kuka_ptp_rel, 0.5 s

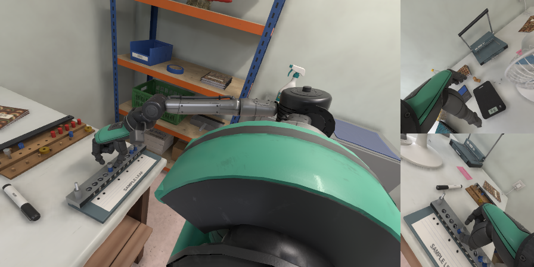R joints 91 110 -92 124 93 -37 -10, 417 -402 817, 3 2 -100, 94 34 4, 13, tips 16 27 124, 15 66 126, 7 44 67, -10 41 59, -22 41 53. L joints 103 53 -45 106 73 -108 41, 516 242 1132, 0 0 -100, -100 0 0, 96, tips 15 12 123, 21 -106 124, 4 -106 125, -13 -107 122, -28 -104 102. Torso joints 166. Base. Head -72 30. Camera 128 -86 1226, 15 -82 -55, -93 -31 22

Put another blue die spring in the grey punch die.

R: PTP_REL {A1 -0.83, A2 -2.50, A3 5.19, A4 0.90, A5 -15.05, A6 -4.08, A7 26.53}
R: GRIP(13.5)
R: SET_thumb({thumb_x -0.6, thumb_y 1.5, thumb_z 0.0})
R: SET_middle({middle_x 0.1, middle_y -0.6, middle_z 4.4})
R: SET_ring({ring_x 0.2, ring_y -1.0, ring_z 5.2})
R: SET_little({little_x 0.5, little_y -2.0, little_z 4.0})
L: PTP_REL {A1 0.01, A2 -0.06, A3 -0.04, A4 -0.06, A5 -0.04, A6 0.01, A7 -0.01}
